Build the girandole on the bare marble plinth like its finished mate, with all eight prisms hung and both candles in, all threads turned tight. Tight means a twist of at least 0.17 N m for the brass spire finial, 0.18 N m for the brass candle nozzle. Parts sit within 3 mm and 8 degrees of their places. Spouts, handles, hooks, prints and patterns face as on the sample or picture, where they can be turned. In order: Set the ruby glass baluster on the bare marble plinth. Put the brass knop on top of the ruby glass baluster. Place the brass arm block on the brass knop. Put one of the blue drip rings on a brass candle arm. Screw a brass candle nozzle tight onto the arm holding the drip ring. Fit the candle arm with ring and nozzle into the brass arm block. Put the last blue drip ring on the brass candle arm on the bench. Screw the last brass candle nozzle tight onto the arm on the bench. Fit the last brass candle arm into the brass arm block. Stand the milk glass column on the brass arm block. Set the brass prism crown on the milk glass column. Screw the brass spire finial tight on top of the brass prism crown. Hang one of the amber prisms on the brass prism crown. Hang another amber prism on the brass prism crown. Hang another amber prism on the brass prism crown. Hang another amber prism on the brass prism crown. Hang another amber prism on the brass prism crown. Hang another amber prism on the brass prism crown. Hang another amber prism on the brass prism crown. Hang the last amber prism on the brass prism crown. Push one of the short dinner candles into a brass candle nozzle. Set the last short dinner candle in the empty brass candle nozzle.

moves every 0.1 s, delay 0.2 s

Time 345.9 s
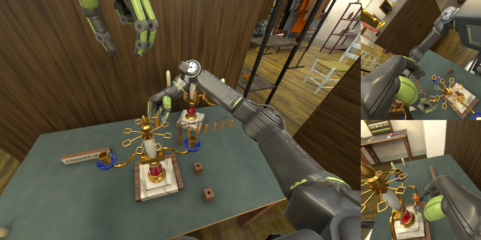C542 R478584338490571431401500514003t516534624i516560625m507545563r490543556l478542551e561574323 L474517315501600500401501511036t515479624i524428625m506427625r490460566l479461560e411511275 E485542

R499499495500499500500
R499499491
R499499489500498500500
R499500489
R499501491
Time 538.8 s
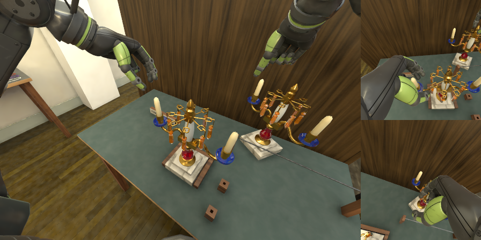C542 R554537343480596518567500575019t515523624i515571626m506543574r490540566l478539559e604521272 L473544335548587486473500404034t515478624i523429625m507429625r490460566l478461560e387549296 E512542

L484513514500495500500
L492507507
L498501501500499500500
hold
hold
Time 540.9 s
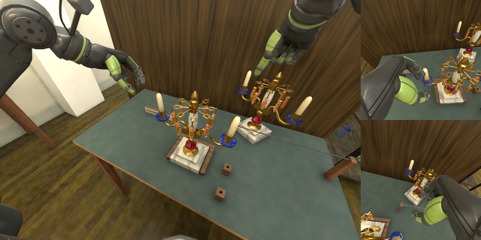C542 R554537343480596518567500575019t515523624i515571626m506543574r490540566l478539559e603521272 L466550341549586490480500402034t515478624i523429625m507429625r490460566l478461560e382552291 E512542

B462556440
B461556440
B461555442
B463553443
B465550447
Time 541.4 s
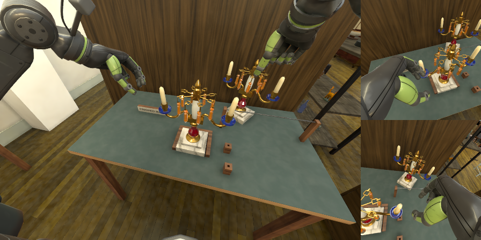C542 R554537344480596518567500575019t515523624i515571626m506543574r490540566l478539559e604521273 L466550342549586490480500402034t515478624i523429625m507429625r490460566l478461560e383552291 E512542

B468546451
B472540457
B476534463
B480526471
B485519479
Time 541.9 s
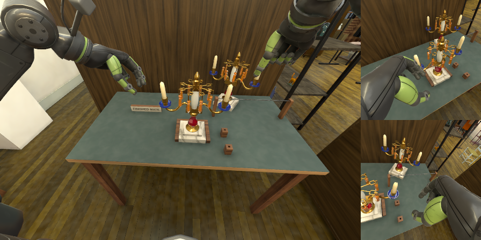C542 R555537344481596518567499575019t515523624i515571626m506543574r490540566l478539559e605521273 L466550342550586490480500402034t515478624i523429625m507429625r490460566l478461560e384552292 E512542

B491512487
hold
hold
hold
hold
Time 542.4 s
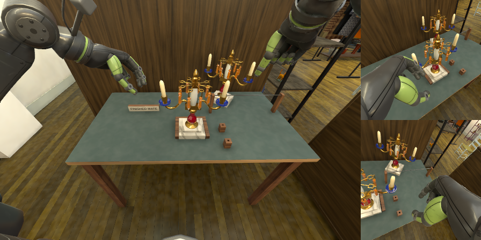C542 R555537343481596518567500575019t515523624i515571626m506543574r490540566l478539559e604521272 L466550342549586490480500402034t515478624i523429625m507429625r490460566l478461560e383552292 E512542

hold
hold
hold
hold
hold
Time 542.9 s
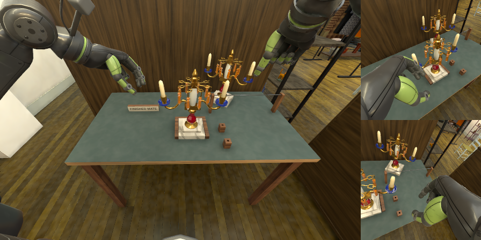C542 R554537343481596518567500575019t515523624i515571626m506543574r490540566l478539559e604521273 L466550342550586490480500402034t515478624i523429625m507429625r490460566l478461560e383552291 E512542

R495509501503501503500t500504500i500495499
R489519504506503507500i500494499r500500499
R484529507509505509500i500496499r501500500
R480536509511506511500t500502500i500497500r500500499
R477541510513507512500t500506499i501493499m500500498r500500498l500500498
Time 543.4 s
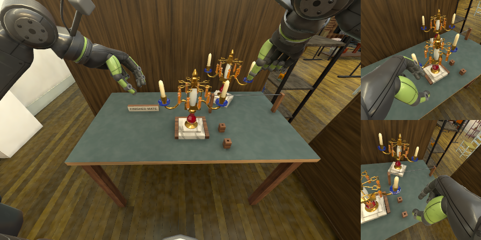C542 R550545346474593526570499572013t515527624i515566625m506543574r490540566l478539559e605526274 L466550342549586490480500402034t515478624i523429625m507429625r490460566l478461560e382552291 E512542

R475544511515507513500t500501500i500499500m500501500r499500500l501500500e500527511
R473545512515507513500i499502500m500500501r500500501l500500501
R473544512515507513500t500497501
R475540512513506511500
R478535513511505509500
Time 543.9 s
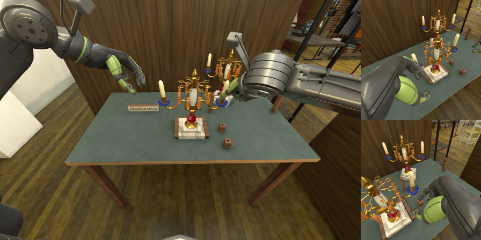C542 R535568354459574553578499562011t515528624i515565625m506544575r490540566l478539560e604542281 L466550342549586490480500402034t515478624i523429625m507429625r490460566l478461560e382552291 E512542

R482525514507503505500e484519514
R487516513504502502500e485508511
R494506508e492505506
Re497502502
hold
